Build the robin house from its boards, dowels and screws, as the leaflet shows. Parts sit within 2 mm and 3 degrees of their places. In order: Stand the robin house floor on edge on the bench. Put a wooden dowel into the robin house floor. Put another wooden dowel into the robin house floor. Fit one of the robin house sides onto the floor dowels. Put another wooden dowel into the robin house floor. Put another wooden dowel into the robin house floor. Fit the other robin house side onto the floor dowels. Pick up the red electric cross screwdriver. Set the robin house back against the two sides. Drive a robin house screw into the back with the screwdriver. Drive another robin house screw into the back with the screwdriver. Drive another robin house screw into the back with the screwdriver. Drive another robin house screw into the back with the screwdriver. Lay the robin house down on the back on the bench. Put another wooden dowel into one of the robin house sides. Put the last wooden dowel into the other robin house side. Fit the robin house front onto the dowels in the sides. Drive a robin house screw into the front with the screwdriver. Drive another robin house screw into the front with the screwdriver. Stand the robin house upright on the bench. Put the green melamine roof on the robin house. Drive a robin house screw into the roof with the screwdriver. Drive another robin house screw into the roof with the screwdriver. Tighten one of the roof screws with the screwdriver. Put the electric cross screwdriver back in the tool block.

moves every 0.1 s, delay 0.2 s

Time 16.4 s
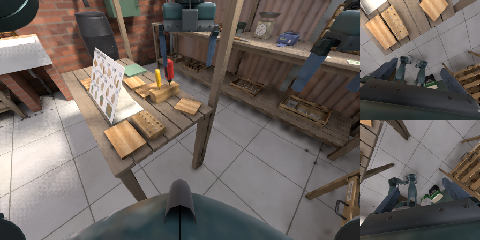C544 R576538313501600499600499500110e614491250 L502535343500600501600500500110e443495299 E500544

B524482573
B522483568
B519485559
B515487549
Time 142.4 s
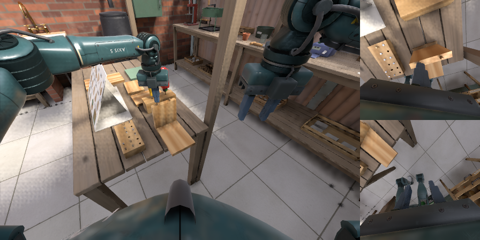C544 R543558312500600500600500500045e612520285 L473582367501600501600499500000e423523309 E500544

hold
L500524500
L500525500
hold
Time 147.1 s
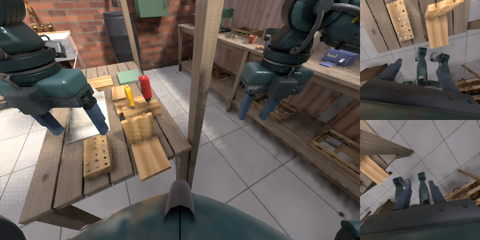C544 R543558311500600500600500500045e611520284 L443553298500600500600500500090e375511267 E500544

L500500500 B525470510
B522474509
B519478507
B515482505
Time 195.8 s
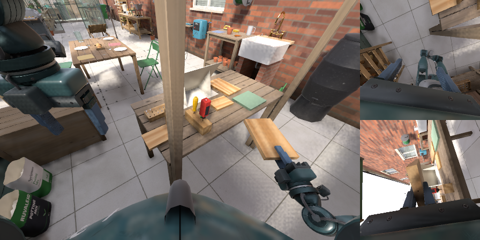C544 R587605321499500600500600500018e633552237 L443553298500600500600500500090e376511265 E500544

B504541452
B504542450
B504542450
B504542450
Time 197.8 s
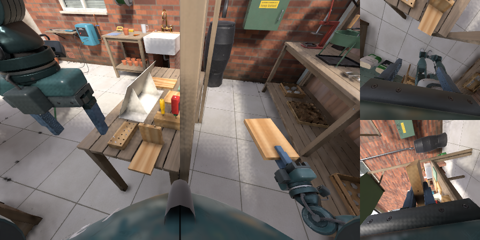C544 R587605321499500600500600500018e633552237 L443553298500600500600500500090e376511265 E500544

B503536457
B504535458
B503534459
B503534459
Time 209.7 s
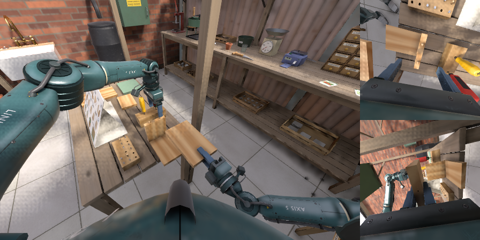C544 R514609321444500583500600500018e614581261 L467605377500600500442500581090e433534312 E500544

R475500521
R470500526
R468500528
R468500527501501501500
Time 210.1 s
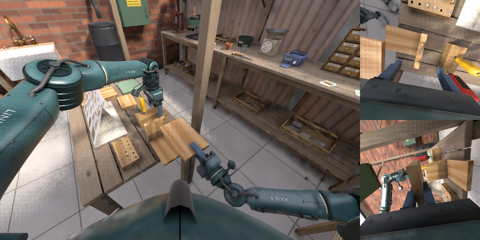C544 R506610328444500583500600500018e608585266 L467605377500600500442500581090e433534312 E500544

R470501524
R474501521
R478501519500500500500
R482502515
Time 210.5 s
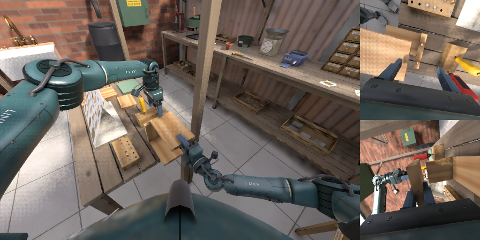C544 R493610339444499583499600500018e596591275 L467605377500600500442500581090e433534312 E500544

R485502512
R490501508
R494500505
hold
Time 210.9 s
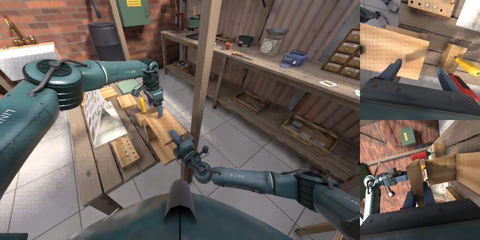C544 R485611345444500583500600500018e587593280 L467605377500600500442500581090e433534312 E500544

hold
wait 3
R498500499 L499500499
R497501498 L498501498500500500460
R496502497501499500500 L497502496500500499460
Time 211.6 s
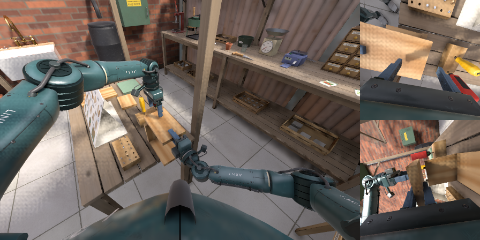C544 R484611346444500583500600500018e585594280 L467605377500600500442500581090e433534312 E500544

R496503497501498500500 L496502494500500499460
R496504497 L495503494500500500460
R498504498 L496504494500500500460
R499504499 L497506496500500500460
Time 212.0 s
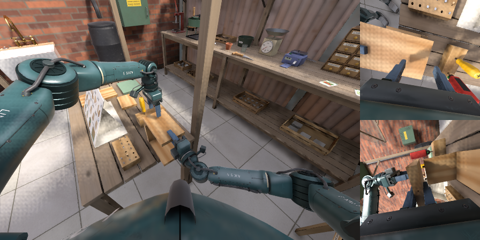C544 R483612345443500582500600500018e585594280 L466606376501600500442501581066e430533311 E500544

R500502500 L498505498500500500460
L499506499500500500461
L500505499
L500504500
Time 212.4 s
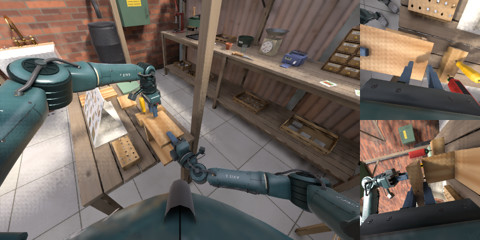C544 R482614345443500582500600500018e584595280 L464608374500600500442500581030e427533311 E500544

R501499500500500500500 L500502500
hold
hold
hold
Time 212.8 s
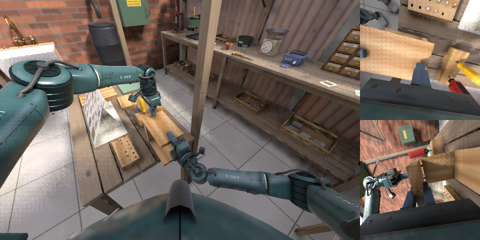C544 R482614345443500582500600500018e584595280 L464609374501600500442500581000e427534311 E500544

L500502500
L500506499
R500500500 L500510499500500501500
L500511499
L501510500
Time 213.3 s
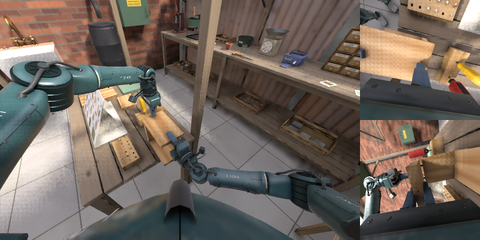C544 R482614345442500582500600500018e584595280 L464610374501600500442500581000e427535311 E500544

L500511500
hold
L500509500
L500508500500500500500
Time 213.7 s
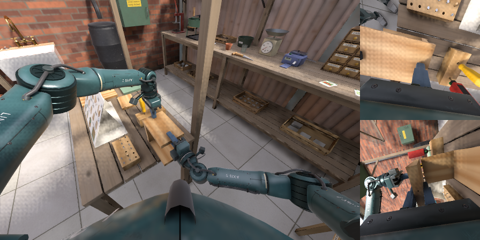C544 R482614345443500582500600499018e584595280 L464612374500600500442500581000e428536312 E500544

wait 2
R500499500 L501511500
R500500500 L501513500
R500501500 L500515500
R500502500 L500517500
R500502500 L500519500
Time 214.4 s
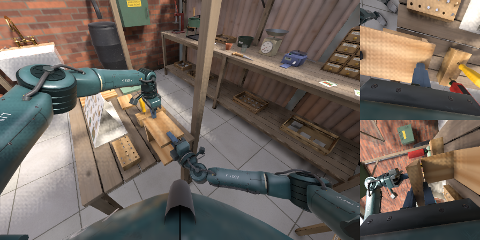C544 R482615345443500582500600499018e584595281 L464613374500600500442500581000e428536312 E500544

R500502500 L500520500
L500520500
hold
hold
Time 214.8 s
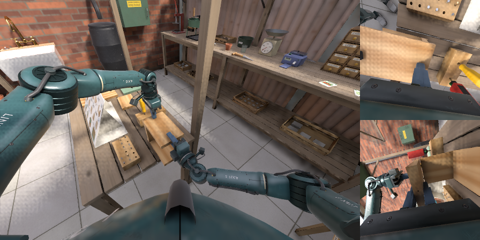C544 R482615346443500582499600500018e583595281 L464613375500600501442499581000e428537312 E500544

L500521500
L500524500
L500525500
hold
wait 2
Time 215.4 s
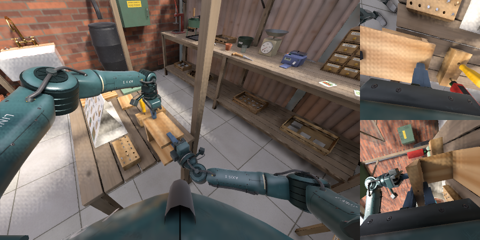C544 R482616346443500582499600500018e583595281 L464614375500600501442499581000e428538313 E500544

hold
hold
L500526499
L500527499
hold
L500527500
hold
hold
L500528499
L500529499
hold
hold
hold
L500530499
L500531499
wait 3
L500518500500500500500
L500507500
L500501500
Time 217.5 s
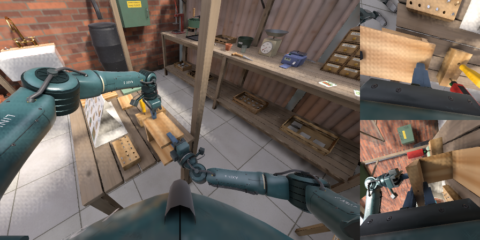C544 R482616346443500582499600500018e583595281 L464614375500600501442499581000e428538313 E500544

L501496500501500500500
R501495499 L501490500
R500491500500500501500 L497484499
R500486503498500506500 L479479496499501499500
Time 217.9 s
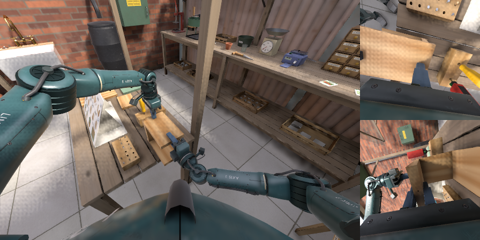C544 R482615345443500582500600499018e584595279 L464613374500600501442499581000e427536311 E500544

R501482506495500512500 L460476493498503498500
R503484510491501518500 L450477492498504497500
R504487512487501524500 L451481492498504497500
R506494514484501527500 L451484492499502499500
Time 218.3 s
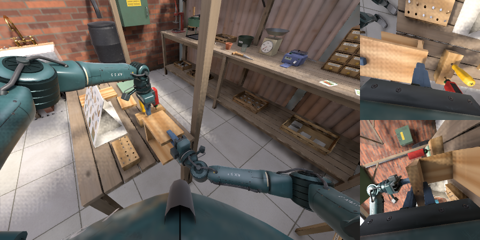C544 R482612346442502582493600493018e585594280 L456605372501600500443500582000e419531309 E500544

R507498515483501528500 L451485492500501500500
R506502515483501528500 L450484492501500501500e470489482
R505505514483501528500 L452485493501499502500e475489482
R506513514482501528500 L456486494501497502500
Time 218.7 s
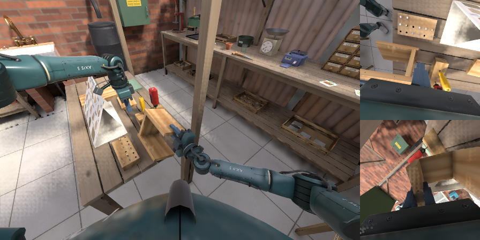C544 R485609352442502582460586470018e585595278 L435597369503600499447503584000e403527302 E500544

R507520515481501528500 L461488494501496502500
R506527514482501527500 L472492495500497501500
R506530512483501526500 L483495497500498501500
R506533511484501524500 L492498499
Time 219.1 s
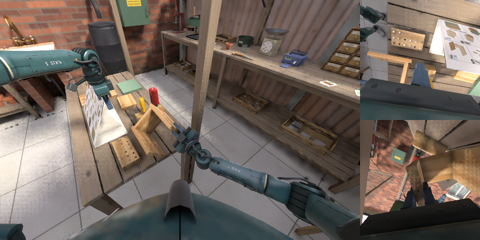C544 R487614358442502581432554450018e582600274 L416592367501600501444500583000e394524295 E500544

R505532511485501523500 L497499499
R504526509488501520500 L499500500500499500500
R502517507492501515500 L500500500
R502508504495501509500
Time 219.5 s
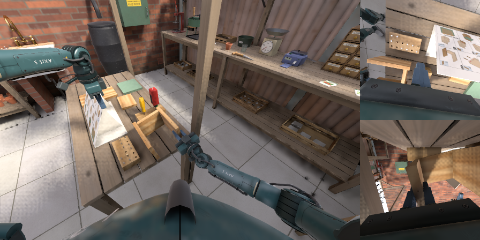C544 R489628364442503581420516442018e576603272 L411590366500600501442499582000e391523293 E500544

R501502501498500506500
hold
hold
hold
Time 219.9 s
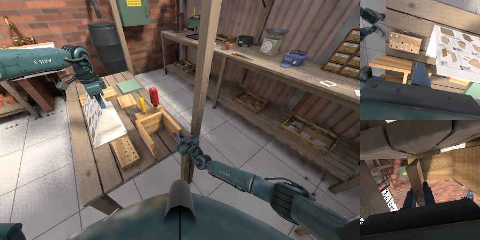C544 R490634366442503581419500442018e574602276 L411590366500600501441499581000e392523293 E500544

hold
R499500499
R499503499
R499506499501500503500
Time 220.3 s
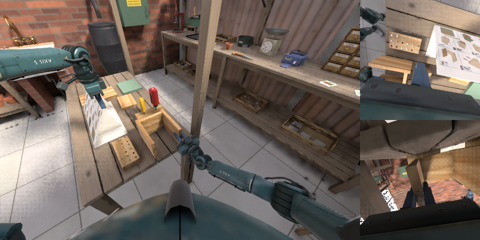C544 R490634366441503581419500441018e574602276 L411590366500600501442500581000e392523293 E500544

R500507500502500503500
R500506500
R500504499501500503500
hold
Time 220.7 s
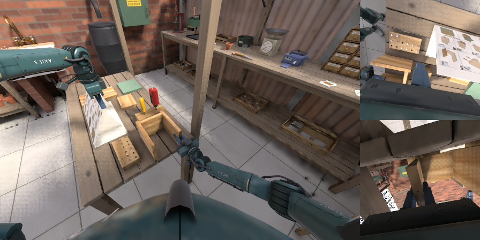C544 R490638366441502581419500441018e572601277 L411590366500600501442499581000e392523293 E500544

R500499499501500503500
hold
R500498500501500503500
hold
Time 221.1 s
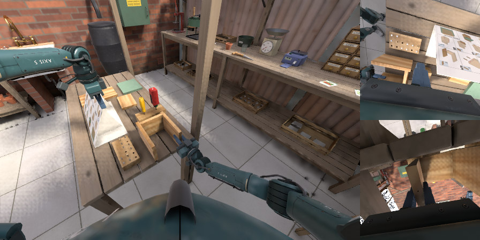C544 R490639366441501581419499441018e571601278 L411590366500600501442499581000e392523293 E500544

R500497499501500503500
R500498499
R500502499
R500506499500500501500
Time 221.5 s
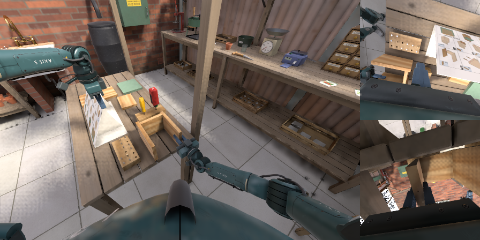C544 R490639366441501581419499441018e571601278 L411590366500600501442500581000e392523293 E500544

R500507499
R500507500
R500507500500500500500
R500507500
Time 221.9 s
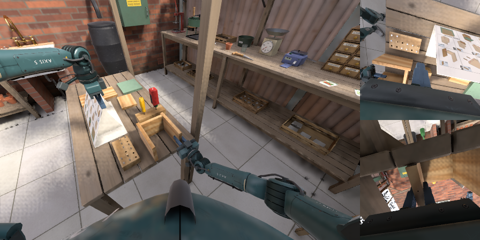C544 R490641366441500581419499441018e570601278 L411590366500600501442499581000e391523293 E500544

R501507499
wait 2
R501504499500501501500
R500501499500500501527
hold
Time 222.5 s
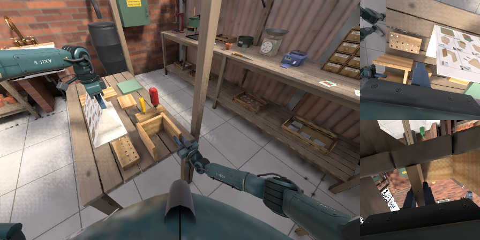C544 R489642366441500581419499441018e569601279 L411590366500600501442499581000e391523294 E500544

hold
hold
hold
hold
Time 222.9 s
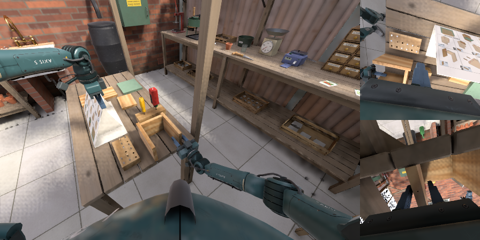C544 R489641366441499581419498441044e569601279 L411590366500600501442499581000e391523293 E500544

R501500499
R503500496
R507500491
R512500483
R517500478
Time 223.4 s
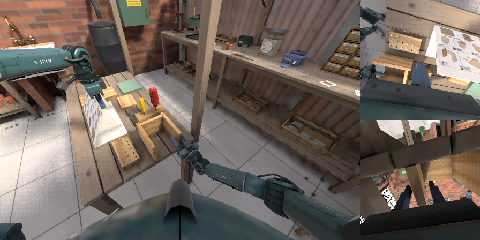C544 R490642365441499581419498441045e570601278 L411590366500600501442499581000e392523293 E500544

R517501476
R515500479
R509500488e513497496
R503500496e506493508
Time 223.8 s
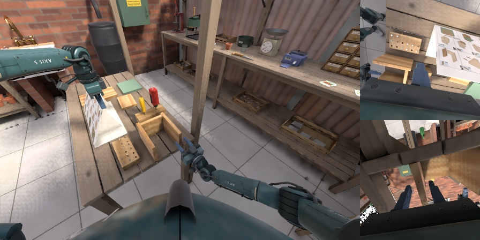C544 R496642357441499581419498441045e578603272 L411590366500600501442499581000e391523293 E500544

Re502491515
R500499501e502490515
R504495496501497496535e512486513
R512486485502488486500e536474508
